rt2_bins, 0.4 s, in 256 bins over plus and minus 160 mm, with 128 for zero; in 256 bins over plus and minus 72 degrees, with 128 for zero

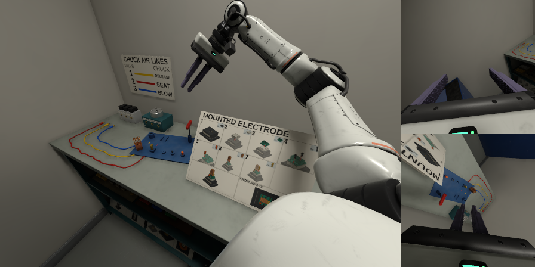R 574 -380 1234, 50 38 -78, 38 71 59, 21. L 396 493 1341, 94 21 -26, 11 -93 -34, 128. Base. Head -42 34. Camera 136 -59 1374, 62 -55 -56, -67 -74 0

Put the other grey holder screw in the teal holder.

0 127 127 128 128 128 127 214 129 127 128 128 128 128 0 128 128 131 128 128
